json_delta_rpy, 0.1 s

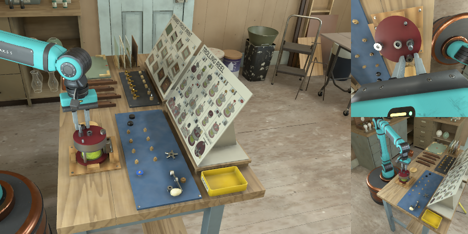R 422 -367 112, 0 0 -100, -97 26 0, 24. Camera 113 -1252 742, 53 65 -54, 80 -60 6

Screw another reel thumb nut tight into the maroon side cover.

{"arm": {"position": {"x": -0.1, "y": -0.2, "z": 0.6}, "rotation": {"roll": 0.0, "pitch": 0.0, "yaw": -0.3}, "grip": 0.00}}
